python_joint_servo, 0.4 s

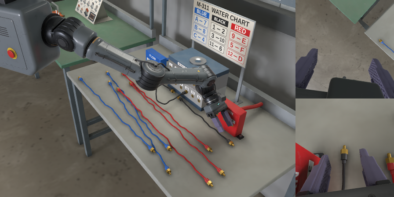R joints 12 66 -15 52 -58 -60 -22, 289 -842 867, -29 -64 -71, -91 41 0, 52. L joints 143 -3 133 72 77 61 -145, 535 396 1315, 0 0 -100, 0 -100 0, 94. Torso joints 463. Base. Camera -764 -975 1771, 72 36 -59, 44 -90 -1
right.servo_j([0.212, 1.154, -0.256, 0.903, -1.020, -1.055, -0.379])
right.gripper.move(0.052)
left.servo_j([2.496, -0.050, 2.316, 1.250, 1.345, 1.068, -2.523])
left.gripper.move(0.094)
torso.move(0.463)
base.move(0.000, 0.000, 0.000)

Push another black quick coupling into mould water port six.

right.servo_j([0.251, 1.126, -0.319, 0.815, -0.898, -1.017, -0.481])
right.gripper.move(0.033)
left.servo_j([2.496, -0.050, 2.317, 1.249, 1.345, 1.069, -2.523])
